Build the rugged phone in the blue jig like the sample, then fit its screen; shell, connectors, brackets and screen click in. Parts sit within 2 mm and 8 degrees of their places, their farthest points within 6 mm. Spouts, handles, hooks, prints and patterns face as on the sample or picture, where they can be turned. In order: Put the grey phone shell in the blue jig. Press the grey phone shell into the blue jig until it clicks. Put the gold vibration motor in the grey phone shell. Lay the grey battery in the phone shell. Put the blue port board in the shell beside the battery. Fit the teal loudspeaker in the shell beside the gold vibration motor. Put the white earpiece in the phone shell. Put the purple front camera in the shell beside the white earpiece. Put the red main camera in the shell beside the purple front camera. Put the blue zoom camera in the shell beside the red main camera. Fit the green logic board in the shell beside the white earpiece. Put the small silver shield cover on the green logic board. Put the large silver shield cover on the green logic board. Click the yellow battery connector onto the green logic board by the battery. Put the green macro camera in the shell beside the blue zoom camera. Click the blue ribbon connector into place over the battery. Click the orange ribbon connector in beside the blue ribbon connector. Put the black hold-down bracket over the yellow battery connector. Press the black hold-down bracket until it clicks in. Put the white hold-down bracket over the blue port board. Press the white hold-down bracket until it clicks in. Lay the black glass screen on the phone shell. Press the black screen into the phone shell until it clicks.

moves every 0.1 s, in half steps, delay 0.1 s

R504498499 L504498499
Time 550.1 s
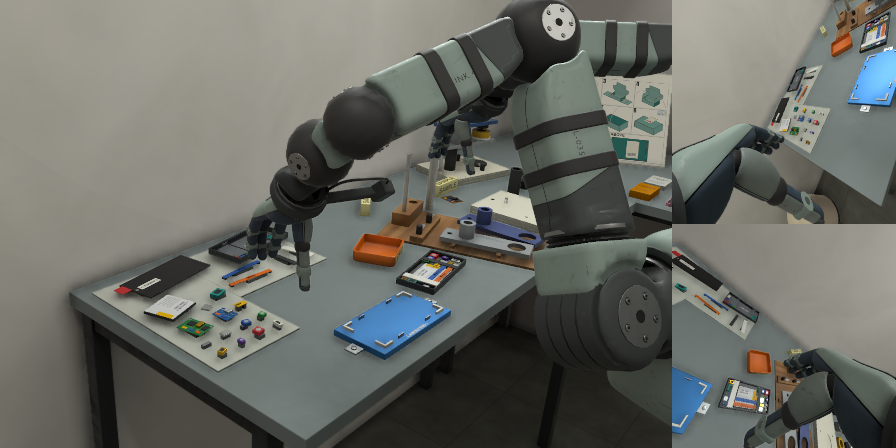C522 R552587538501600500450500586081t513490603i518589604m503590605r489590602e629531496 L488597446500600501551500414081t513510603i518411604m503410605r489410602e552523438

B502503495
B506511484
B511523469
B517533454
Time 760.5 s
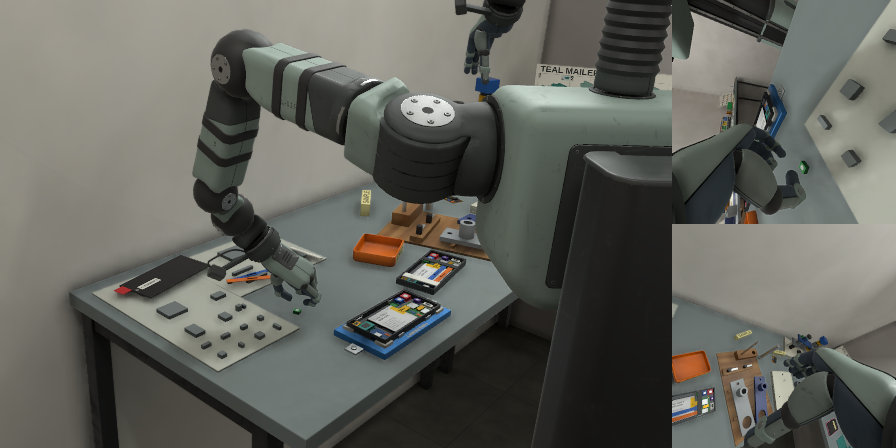C522 R565555568501600500491501600081t513490603i518589604m503590605r489590602e617499497 L490649519516592535408500540012t514478590i515444591m506464562r491466555e470542488

L505494503476500510500
L504496501481500507500
L504496499491500504500
hold
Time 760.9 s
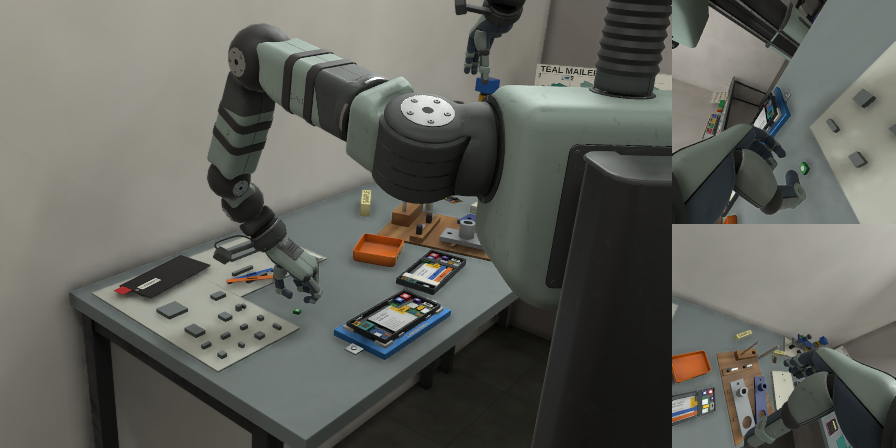C522 R565555568501600500491501600081t513490603i518589604m503590605r489590602e617499497 L490649519510598519408501540012t514478590i515444591m506464562r491466555e475540493

L501498498
L501498498500500500500
hold
L502488500498494500500t500497499i500503499
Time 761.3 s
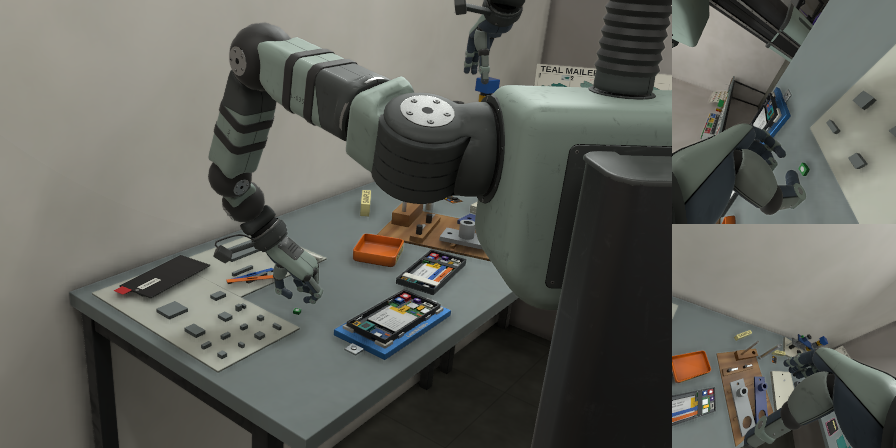C522 R564555568501600500491500600081t513490603i518589604m503590605r489590602e617499497 L490649519509598519408501540012t514478590i515444591m506464562r491466555e475540493

L504478499498486500500t500499500i500501500
L503482497498476500500t500496499i500503499
L501490498496470501500t500501501i500499501
L500496498496466501500
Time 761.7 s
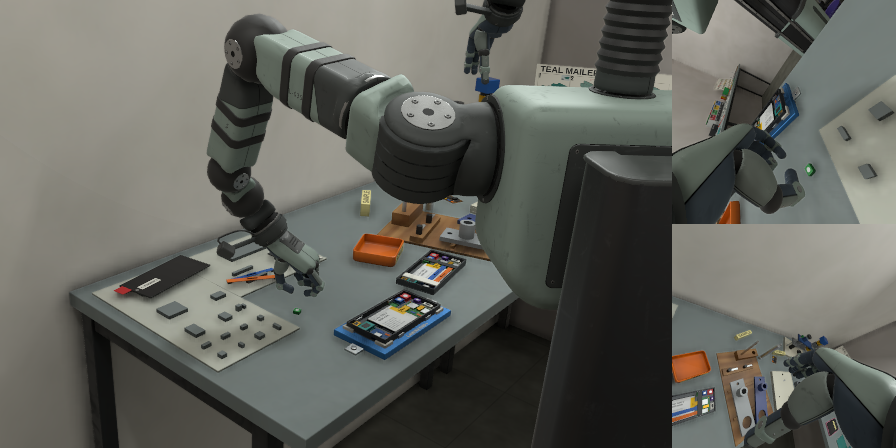C522 R565555568501600500491501600081t513490603i518589604m503590605r489590602e617499497 L490646519506598518404501527008t514475590i515446591m506464562r491466555e474537491

L501498498496464501500
L502498500496464501500
L502498500496464501500
L502500500496464501500
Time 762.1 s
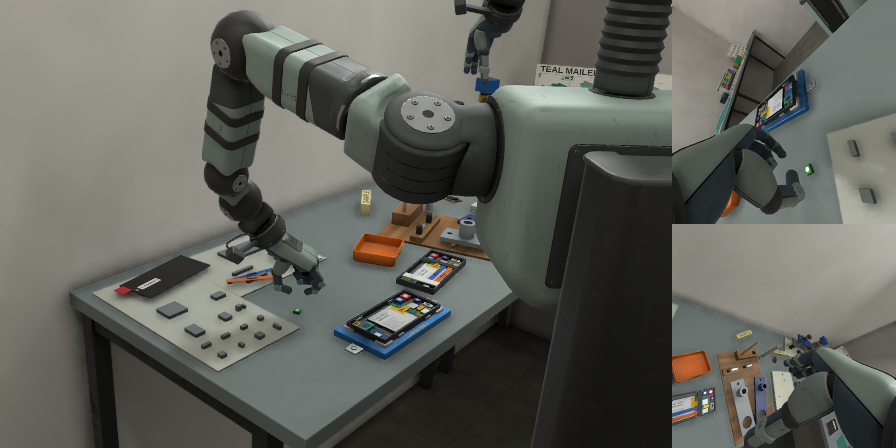C522 R564555568501600500491501600081t513490603i518589604m503590605r489590602e617499497 L489646519501599515400501500011t514477591i515444592m506464562r491466555e470535486

L502500500496464501500e482502478
L501500498496466499500
L501498498498466499500
L502498500498464499500
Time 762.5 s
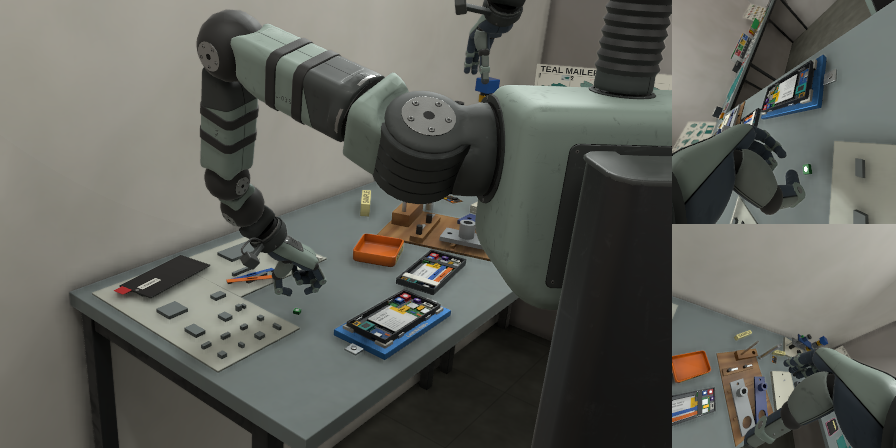C522 R565555568501600500491501600081t513490603i518589604m503590605r489590602e617499497 L489646519497599512404501473011t514477591i515444592m506464562r491466555e467535481

L500500500496464499500
L500500500496466499500
L502500500496464499500
L502498500497464497500
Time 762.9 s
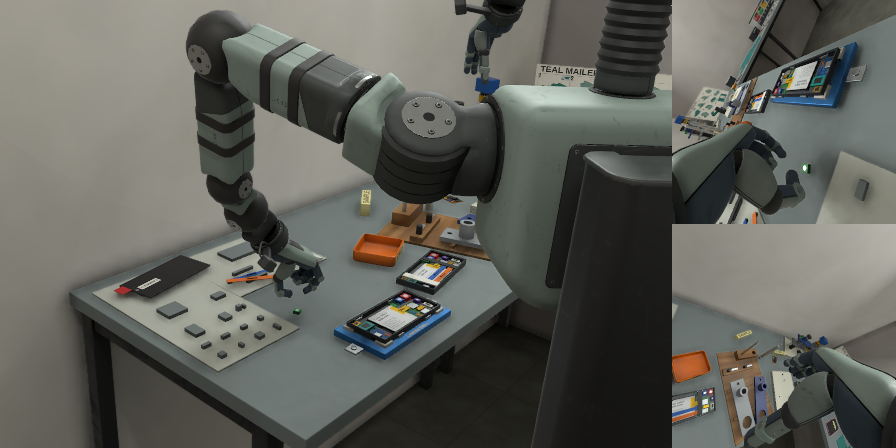C522 R565555568501600500491501600081t513490603i518589604m503590605r489590602e617499497 L489646519496600507415500448011t514477591i515444592m506464562r491466555e464535477

L500498498497466497500
L500500498498464499500
L500500498498464499500
L501500498497466497500
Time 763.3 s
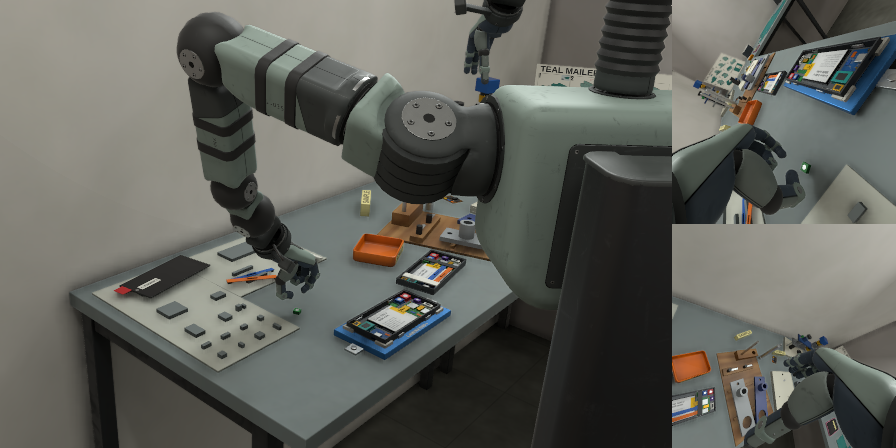C522 R565555568501600500491501600081t513490603i518589604m503590605r489590602e617499497 L489647519496600504433500426011t514477591i515444592m506464562r491466555e462535474

L502502500497466497500
L500502500497464497500e491512488
L500504498499464496500
L500512500499468496500
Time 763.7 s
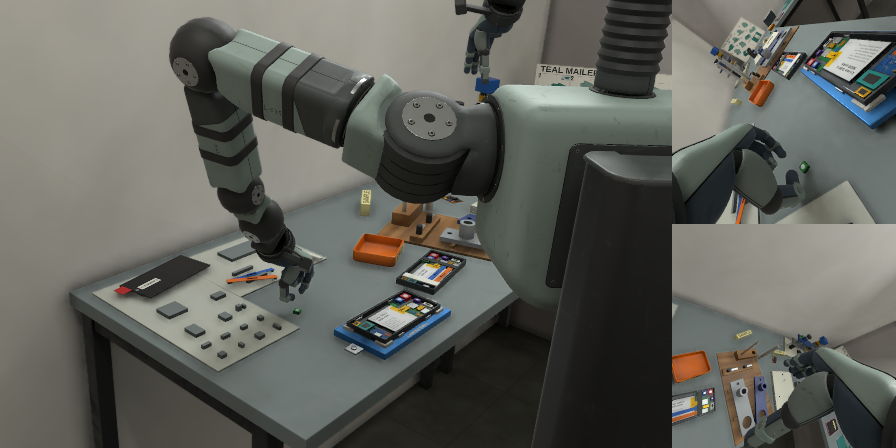C522 R565555568501600500491501600081t513490603i518589604m503590605r489590602e617499497 L488647520499600501455500411011t514477591i515444592m506464562r491466555e460537471

L500520498500472498500
L501522498500484500500
L503522497500494500500
hold
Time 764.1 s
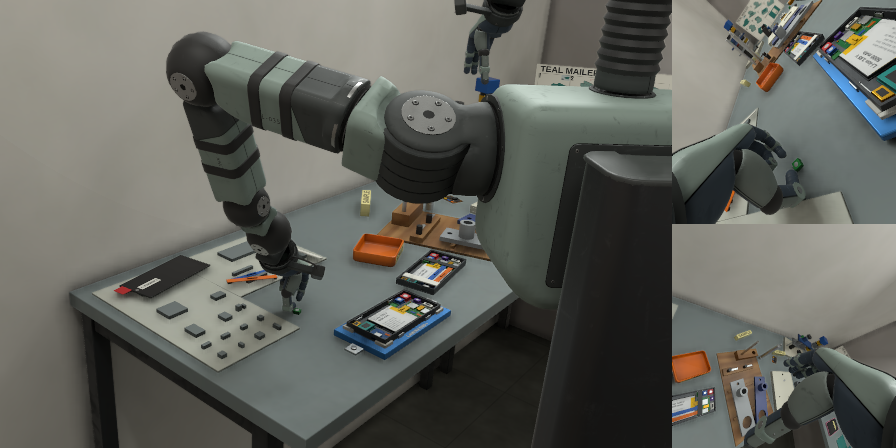C522 R565555568501600500491501600081t513490603i518589604m503590605r489590602e617499498 L488652519500600500471500404011t514477591i515444592m506464562r491466555e459541471

L502502500
hold
hold
L504502499t500498500i500502500
L506508499t500495500i500505500
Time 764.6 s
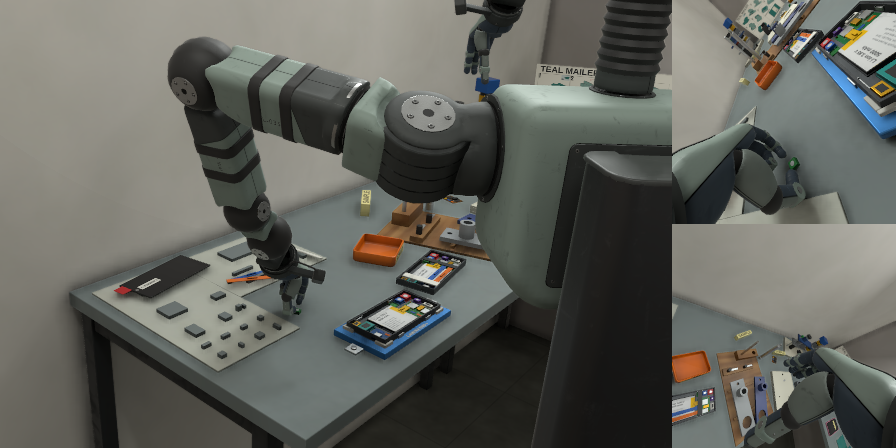C522 R565555568501600500491501600081t513490603i518589604m503590605r489590602e617499497 L488653520500600500471500404011t514477591i515444592m506464562r491466555e459543472

L504506499
Li500505500
Lt500498500i500505500
Li500505500
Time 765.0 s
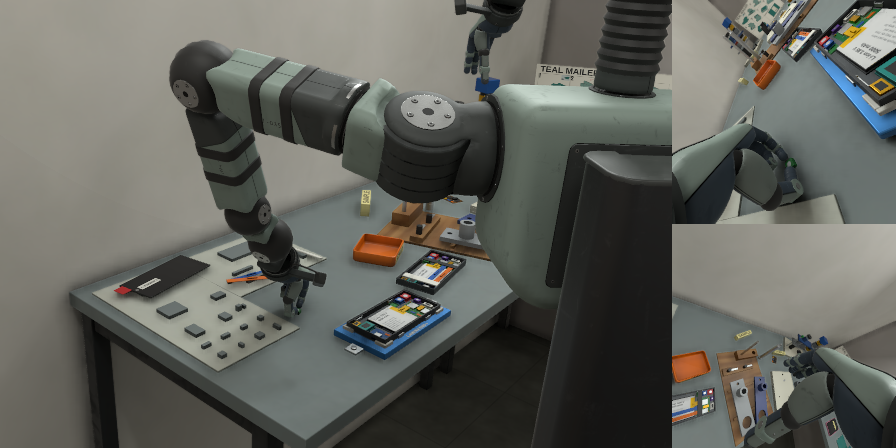C522 R565555568501600500491501600081t513490603i518589604m503590605r489590602e617499498 L489655520500600500471500404004t514473591i515449592m506464562r491466555e459544473

Lt500498500i501505500
Lt500501499i500501499
Lt501498498i501503498m500500499r500500499
Lm500500497r500500498
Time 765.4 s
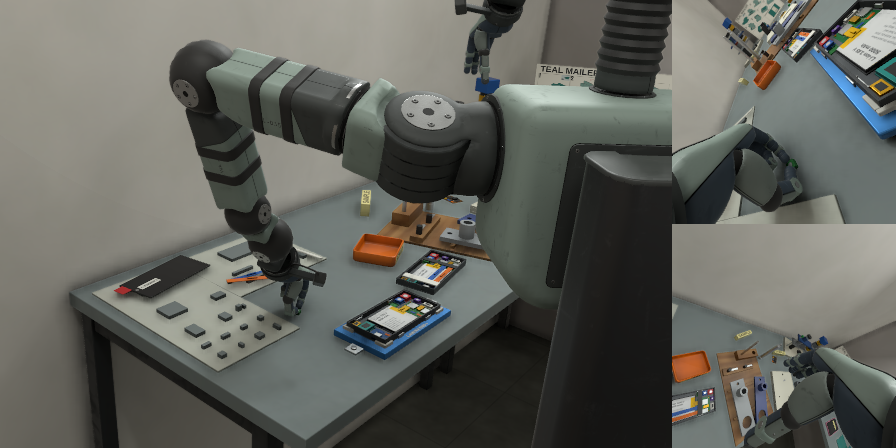C522 R565555568501600500491500600081t513490603i518589604m503590605r489590602e617499498 L489654520500600500471500404001t514472591i515453592m506464562r491466555e459544473

Lt501496499i501503499
Lm500500497r500500498
L501496498m500500497r500500498
L501482498r500500498
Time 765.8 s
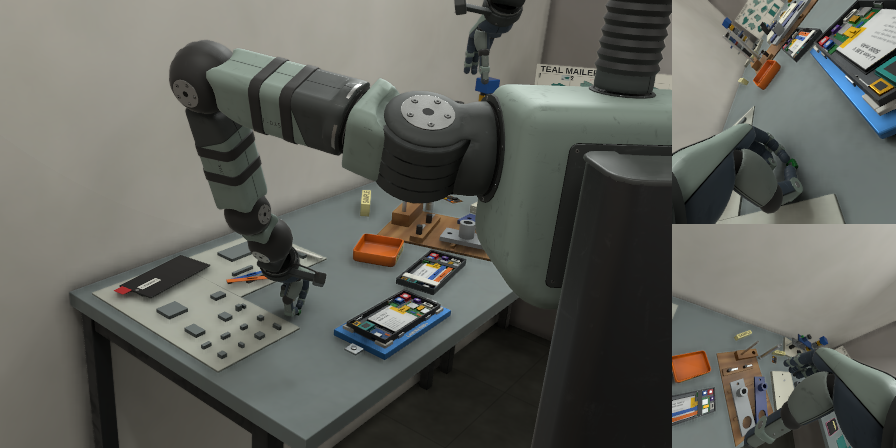C522 R565555568501600500491501600081t513490603i518589604m503590605r489590602e617499498 L489655520500600500471500404001t515472591i516453592m506464559r491466553e459544473

L506466499500502500500
L525452502503506503500i500504498m500499499r500499498
L546446503506510507500
L574460506511516510500
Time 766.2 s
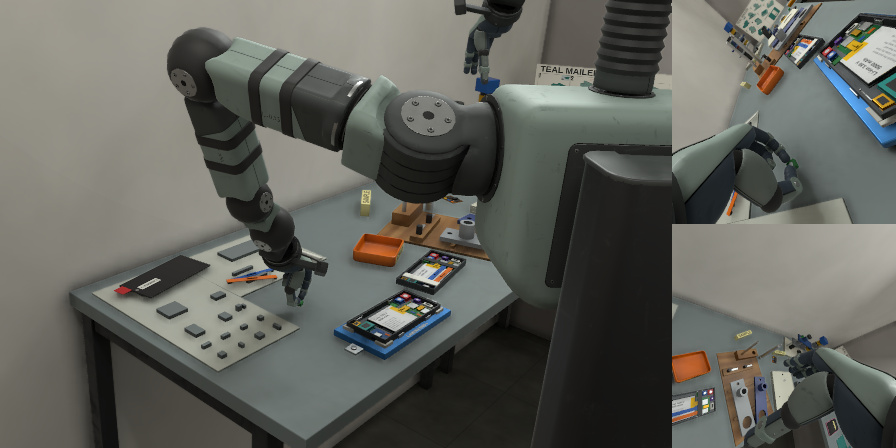C522 R564555568501600500491501600081t513490603i518589604m503590605r489590602e617499497 L490648520499600501469500405001t515472591i516453592m506463557r491465551e460539471

L595478509513522511500e520504540
L603490509514524513500
L601496510515524513500
L598500507517522510500
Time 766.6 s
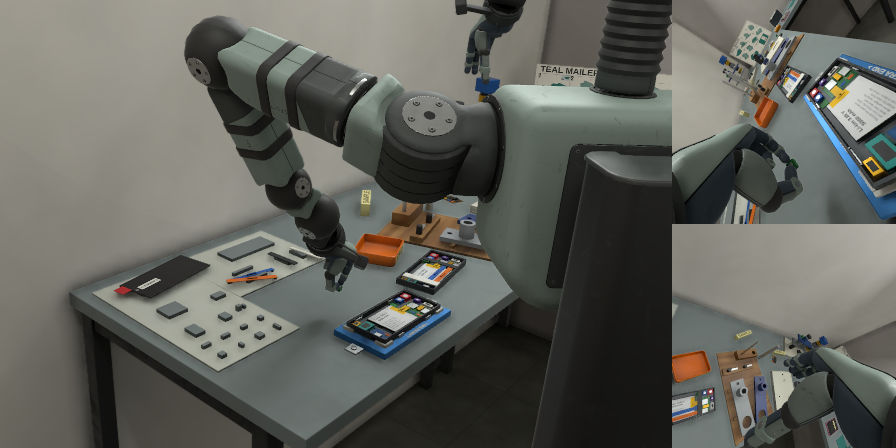C522 R565555568501600500491500600081t513490603i518589604m503590605r489590602e617499498 L509642522491599510455505411002t515472591i516453592m506463556r491465550e464537479

L590504505515520509500
L573510505512518505500
L554516503509514504500
L529518501
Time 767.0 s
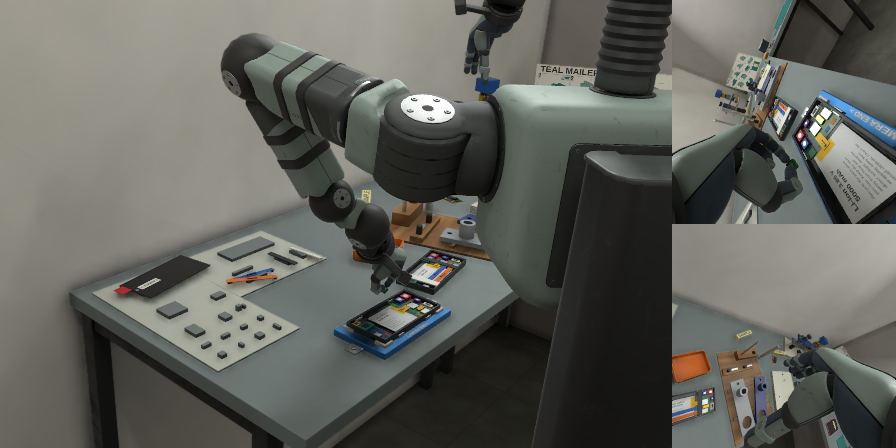C522 R565555568501600500491501600081t513490603i518589604m503590605r489590602e617499497 L528644524487597522441511420002t515472591i516453592m506463556r491465550e473544492

L510518500502502501500
L502510500
L501502498
hold
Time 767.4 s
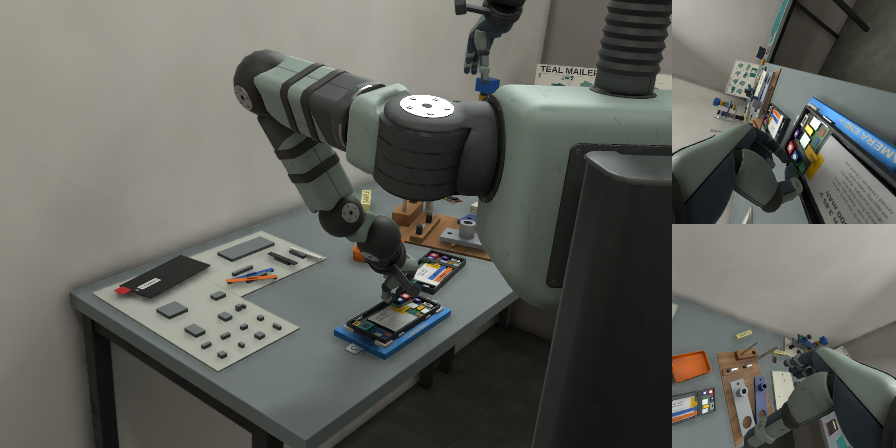C522 R564555568501600500491501600081t513490603i518589604m503590605r489590602e617499497 L531647525487596525439512422002t515472591i516453592m506463556r491465550e476549495

hold
L501500498495502495500
L500502500487506491500
L498504500484508492500
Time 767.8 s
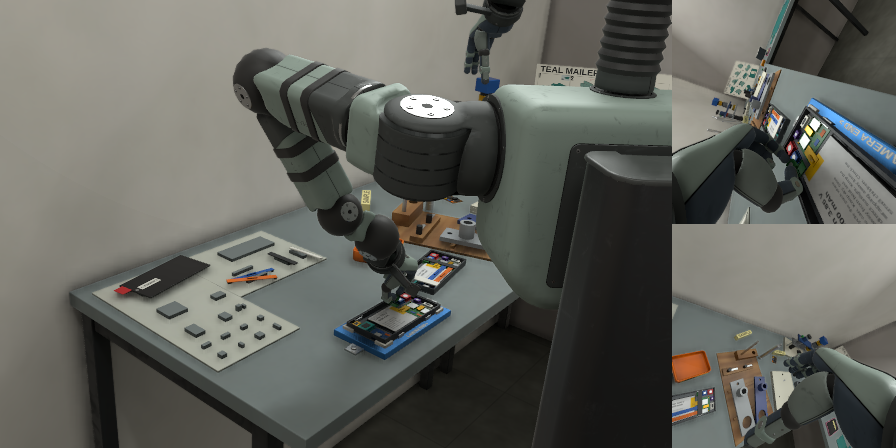C522 R565555568501600500491500600081t513490603i518589604m503590605r489590602e617499497 L532648524490597522438511423002t515472591i516453592m506463556r491465550e476549495

L500504498484506494500
L501504498491502496500
L502506500
L500506500
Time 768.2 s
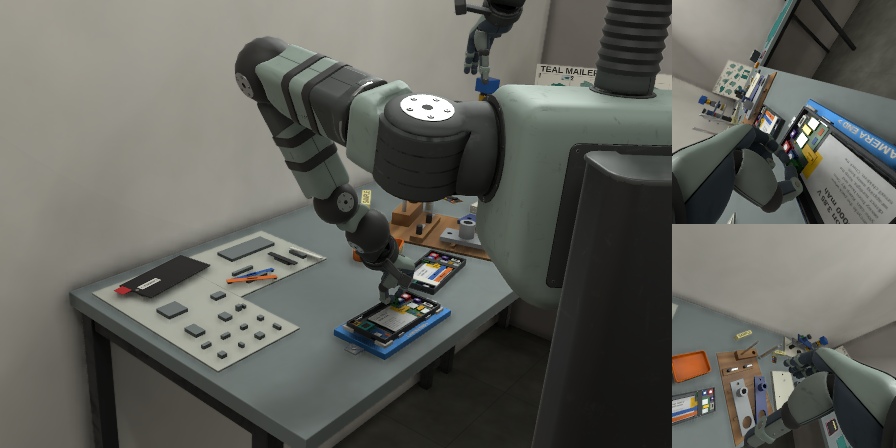C522 R565555568501600500491501600081t513490603i518589604m503590605r489590602e617499497 L531649524494599514435507424002t515472591i516453592m506463556r491465550e477545495

L500504498
L501502496
L503502495
hold
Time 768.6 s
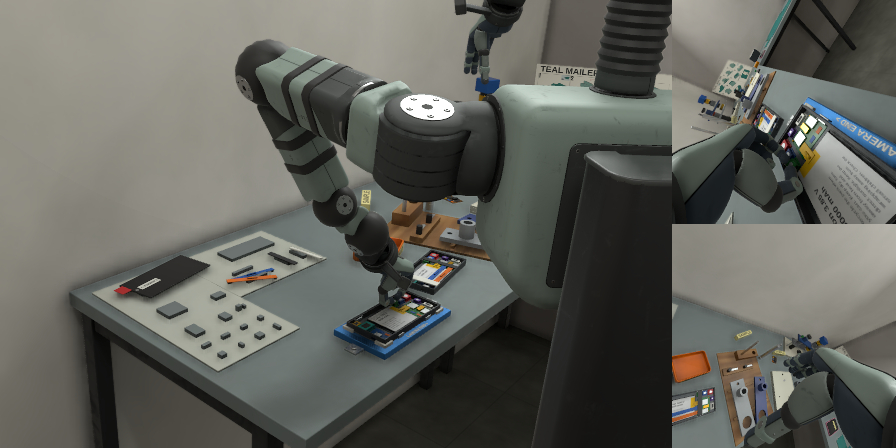C522 R565555568501600500491501600081t513490603i518589604m503590605r489590602e617499497 L531650525495599514436507424002t515472591i516453592m506463556r491465550e477546496

hold
hold
L501498498505502505500
L504498499509502512500e503506505
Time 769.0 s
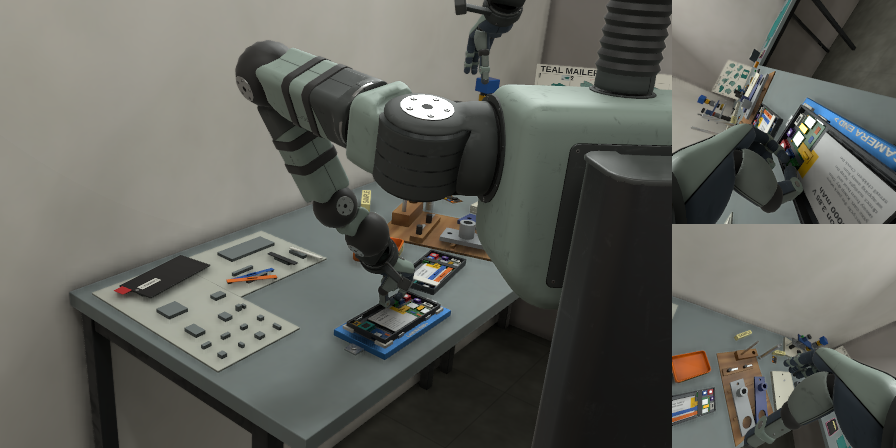C522 R565555568501600500491501600081t513490603i518589604m503590605r489590602e617499497 L531650524494599515435507424002t515472591i516453592m506463556r491465550e477546496

L504496499512502514500
L504496499511502512500
L503500497506502509500
hold
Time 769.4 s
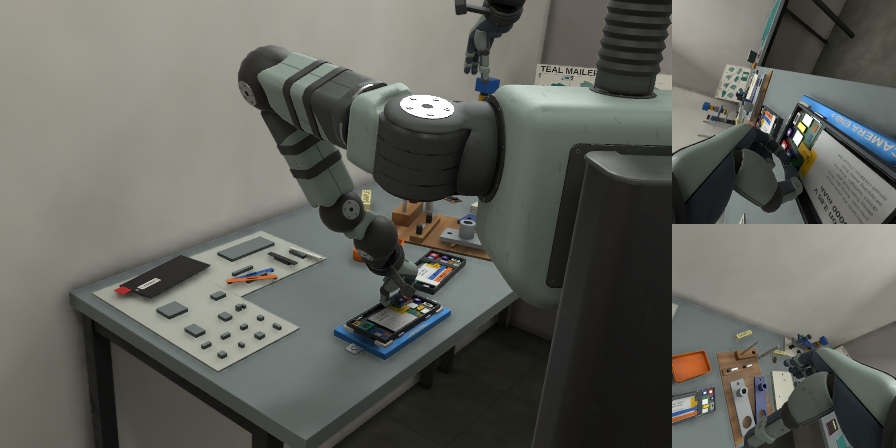C522 R565555568501600500491501600081t513490603i518589604m503590605r489590602e617499497 L531650525485596522433507426002t515472591i516453592m506463556r491465550e478548497

hold
L503500497
hold
hold
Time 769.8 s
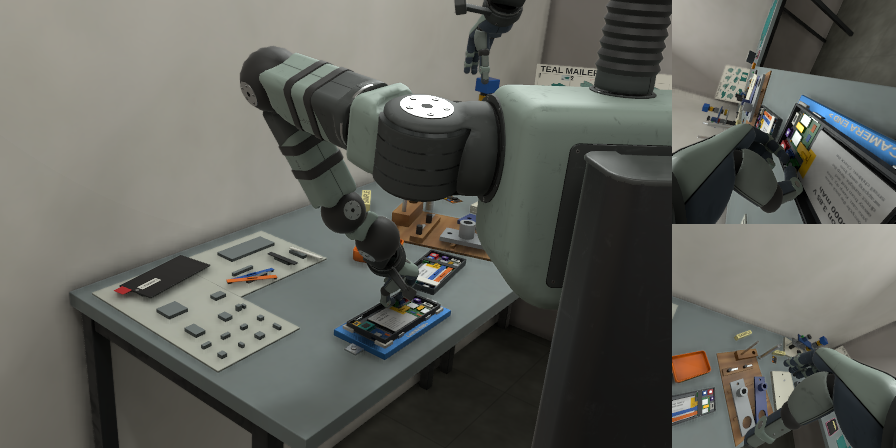C522 R565555568501600500491501600081t513490603i518589604m503590605r489590602e617499497 L532650524485596523433507426002t515472591i516453592m506463556r491465550e478548497

L501500498t500497498i501503498
Lt500499500i500501500
Lt500501500i500499500
hold
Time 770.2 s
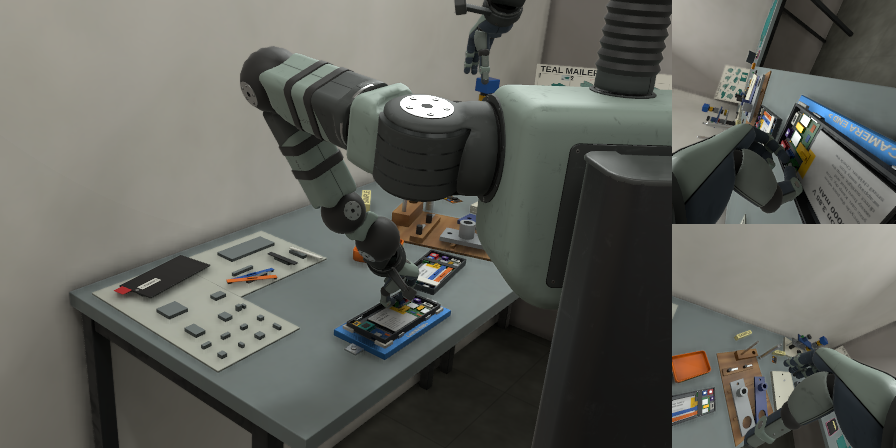C522 R565555568501600500491501600081t513490603i518589604m503590605r489590602e617499497 L532650524485596522433507426002t514472591i516453592m506463556r491465550e478548497

Lt500502500i500498500
hold
Lt500503500i499497500
Lt500502500i499497500
Lt501500500
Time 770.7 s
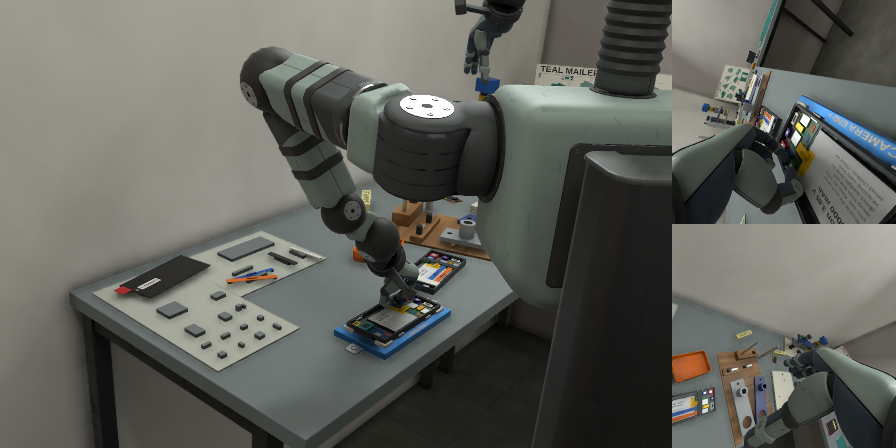C522 R565555568501600500491501600081t513490603i518589604m503590605r489590602e617499497 L532650524485596522433507426005t514474591i515451592m506463556r491465550e478548497

Lt500499500i500499500
hold
L501496498
L501494498
L501492498i500498500m500501502r500501502
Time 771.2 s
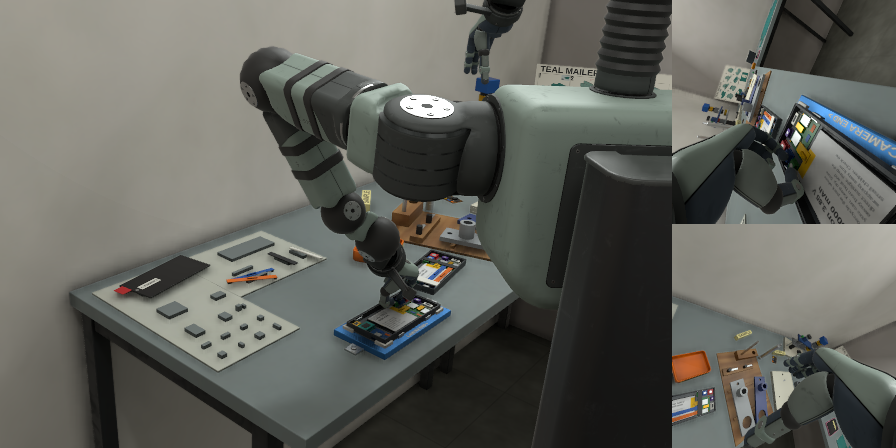C522 R565555568501600500491501600081t513490603i518589604m503590605r489590602e617499497 L532650524485596522433507426006t514475591i515449592m506463556r491465550e478548497

L501490498i500499500m500501504r500501504
L503492497t500499500m500500505r500501504
Lr500500503
hold
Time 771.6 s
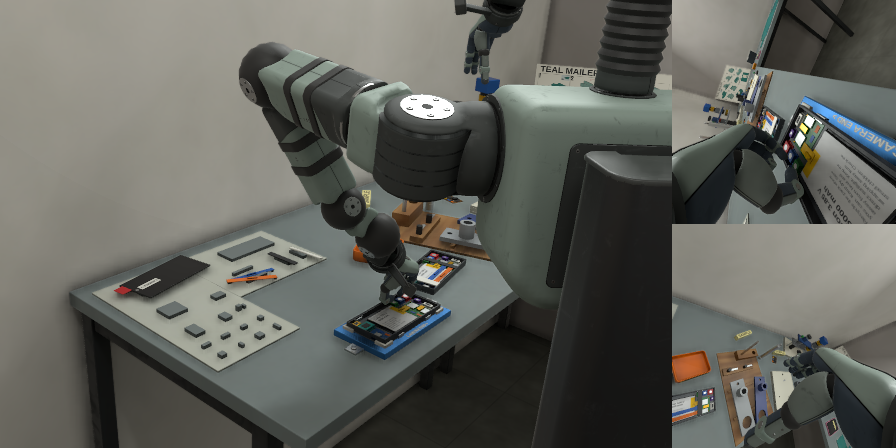C522 R565555568501600500491501600081t513490603i518589604m503590605r489590602e617499497 L531648524485596522433507426006t514474591i515448592m506464560r491466553e478547497

Lm500500501r500500501
L500498498t500502500i500498500
L494488501t499505500i499495500
L484476504500500498500t499508500i499493499
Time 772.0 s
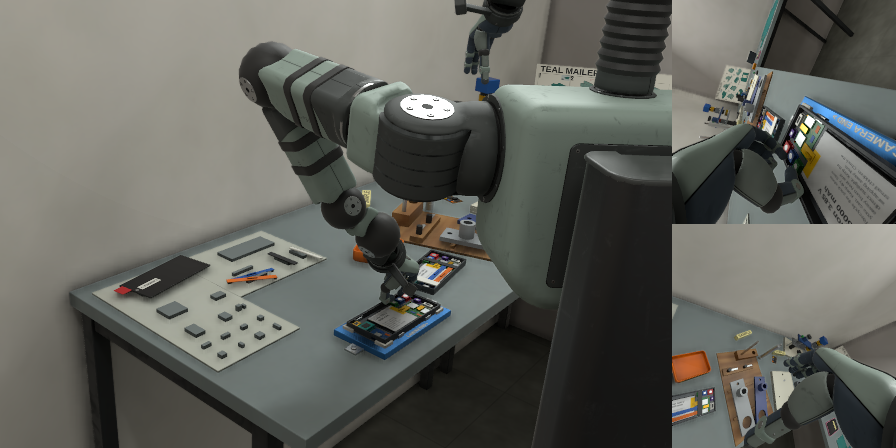C522 R565555568501600500491501600081t513490603i518589604m503590605r489590602e617499497 L531648524485596522433507426007t514475591i515447592m506463562r491466555e478547497

L458476514495502497500
L432484525493504496500
L415488531490504494500t500501500
L408490535490504494500i500499500
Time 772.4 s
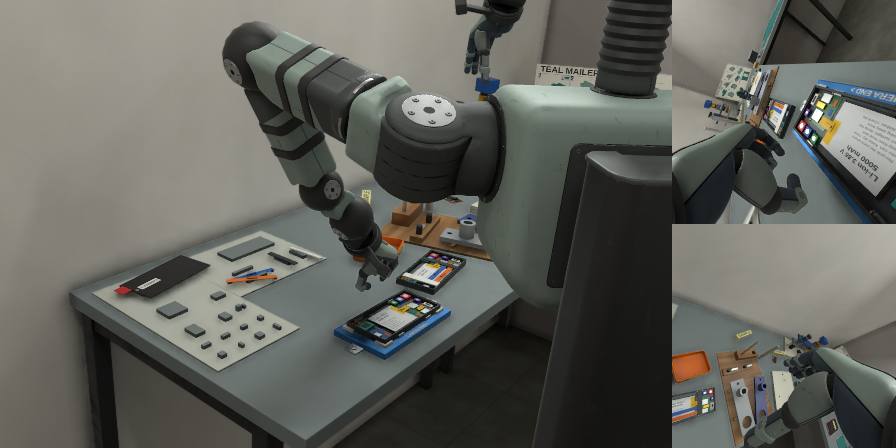C522 R565555568501600500491500600081t513490603i518589604m503590605r489590602e617499497 L520644529488597519432506427017t514482591i514440591m506463562r491466555e473539491

L406494536490504494500
L406496536490504494500
L408498535490506494500e486510487
L408500535490506494500e490518494
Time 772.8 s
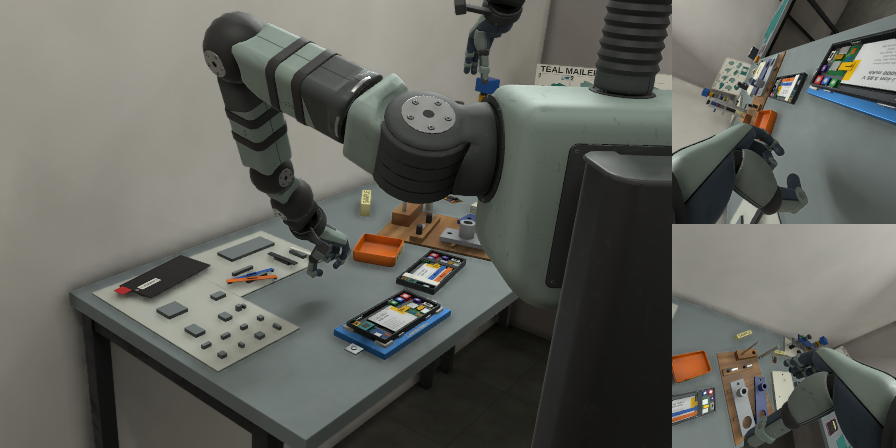C522 R565555568501600500491501600081t513490603i518589604m503590605r489590602e617499497 L499643537493599512430504429017t514481591i514440591m506463562r491466555e468536484

L408504535488504495500e495530503
L408508535489504497500
L411510532491504496500
L421512530493504496500
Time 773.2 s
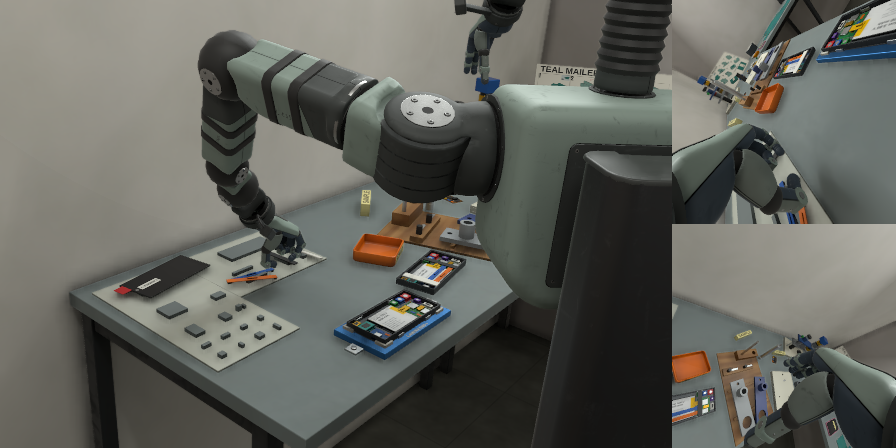C522 R564555568501600500491500600081t513490603i518589604m503590605r489590602e617499497 L478645546498600504427501432017t514481591i514440591m506463562r491466555e466542484

L438518524495504497500
L457524517496502499500
L479524507
L496518499500500500500
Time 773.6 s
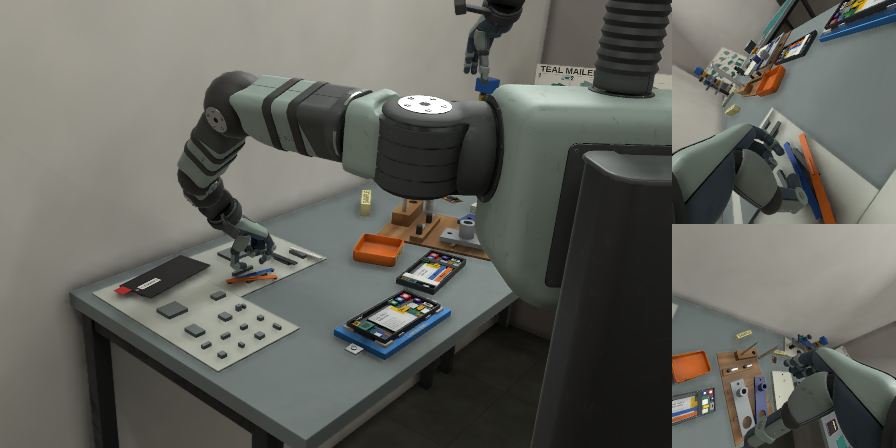C522 R564555568501600500491500600081t513490603i518589604m503590605r489590602e617499497 L465650551500600499425500433017t514481591i514440591m506463562r491466555e468555487

L503508497
L503500497
hold
hold
L503504497502502500500t500496500i500503500
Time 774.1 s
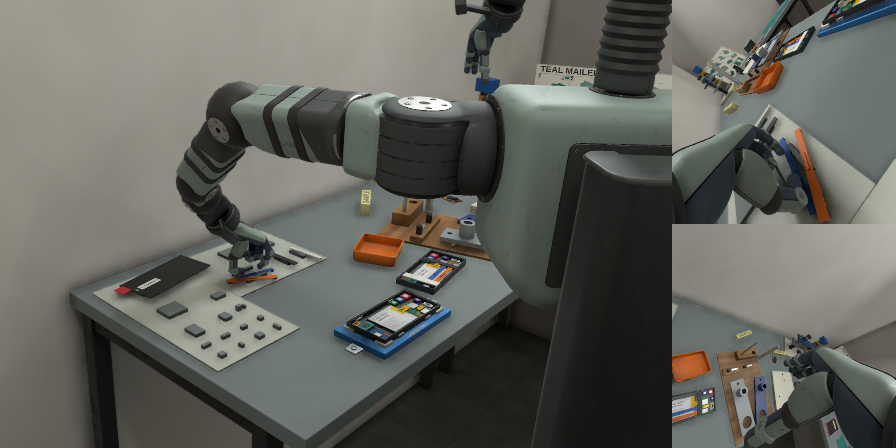C522 R565555568501600500491500600081t513490603i518589604m503590605r489590602e617499497 L465652551500600499425500434017t514481591i514440591m506463562r491466555e468559487

L503510497t501495500i501505500
L504506499
Li500505501
Li500504501
